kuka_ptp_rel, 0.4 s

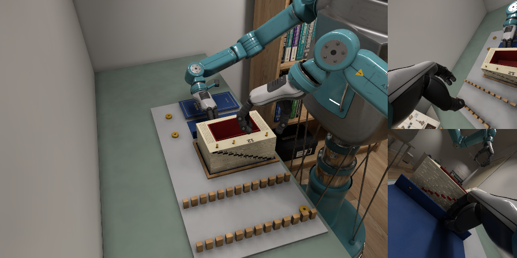R joints 43 30 -41 69 106 -69 -83, 489 -122 39, 1 43 -90, 2 90 43, 10, tips 15 35 124, 24 60 125, 6 59 125. L joints 81 57 -52 115 76 -84 28, 482 229 311, 0 -1 -100, -90 43 0, 50, tips 15 -15 124, 24 -80 125, 6 -79 125. Torso joints 359. Base. Camera 756 698 748, -18 -75 -64, -96 28 -5

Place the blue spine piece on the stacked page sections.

R: GRIP(0.0)
R: SET_thumb({thumb_x 0.1, thumb_y 3.1, thumb_z 0.1})
R: SET_index({index_x 0.1, index_y -6.2, index_z 0.2})
R: SET_middle({middle_x 0.1, middle_y -3.8, middle_z -0.1})
L: GRIP(50.2)
